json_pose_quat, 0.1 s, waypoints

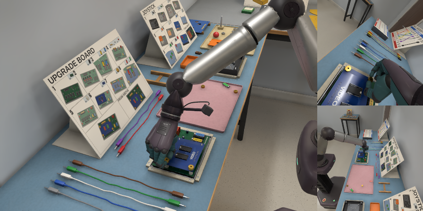R 522 259 30, 0 -1 -100, 12 99 -1, 5, tips 18 32 107, 18 60 108, 7 44 74, -10 40 66, -21 39 59. Base. Camera 276 859 693, 33 -75 -57, -92 -39 -3
{"arm": {"position": [0.522, 0.259, 0.030], "rotation": [0.001, 0.061, 0.998, -0.006], "gripper": 0.005, "thumb": [0.018, 0.032, 0.107], "index": [0.018, 0.060, 0.108], "middle": [0.007, 0.044, 0.074], "ring": [-0.010, 0.040, 0.066], "little": [-0.021, 0.039, 0.059]}, "base": [0.000, 0.000, 0.000]}

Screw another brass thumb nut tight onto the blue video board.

{"arm": {"position": [0.523, 0.258, 0.030], "rotation": [0.001, -0.216, 0.976, 0.001], "thumb": [0.018, 0.032, 0.106], "index": [0.018, 0.057, 0.107], "middle": [0.006, 0.044, 0.074]}, "base": [0.000, 0.000, -0.001]}
